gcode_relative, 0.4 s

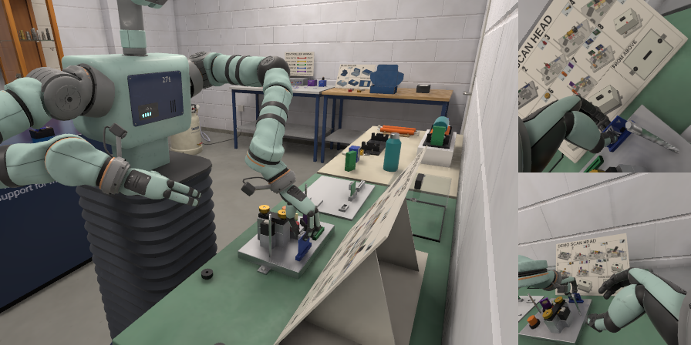R 389 -235 212, 14 81 -57, 98 -17 0, 35, tips 13 15 104, 20 63 105, 6 63 105. L 546 -45 70, 2 4 -100, -100 0 -2, 6, tips 13 -29 104, 17 -48 105, 4 -48 105. Base. Camera 803 -643 469, -49 80 -36, 85 52 -2

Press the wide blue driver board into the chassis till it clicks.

T1 G91 G1 X0.0 Y0.0 Z0.0 A0.0 B0.0 C0.0 S35.6
T2 G91 G1 X0.0 Y0.0 Z0.0 A0.0 B0.0 C0.0 S11.9
T2 M100 (thumb) -0.9 16.4 4.6
T2 M100 (index) 1.4 -11.1 3.3
T2 M100 (middle) 0.1 -7.8 2.6
